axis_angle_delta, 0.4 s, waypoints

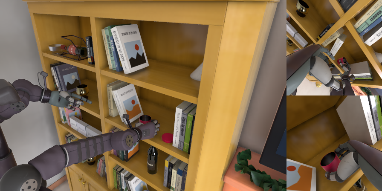R 557 -88 1371, 70 61 -37, 68 -73 8, 53, tips 17 8 140, 21 77 141, 4 77 141, -13 75 137, -27 71 121. L 320 70 1537, 44 -87 -24, -77 -50 41, 55, tips 15 7 140, 15 -90 140, 7 -35 79, -9 -32 70, -22 -32 63. Camera -112 -594 1934, 71 55 -43, 62 -79 1

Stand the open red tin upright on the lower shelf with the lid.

right position: 0.0 0.0 0.0; rotation: 0.95 0.25 0.19 0.1; gripper: 6.4; thumb: 0.0 -0.7 0.0; index: 0.0 0.6 0.0; middle: 0.0 0.6 0.0; ring: 0.0 0.6 0.0; little: 0.0 0.7 0.0
left rotation: -0.11 0.99 -0.11 0.1; gripper: 5.5; thumb: 0.0 0.0 0.0; index: 0.0 0.0 0.0; middle: 0.0 0.0 0.0; ring: 0.0 0.0 0.0; little: 0.0 0.0 0.0
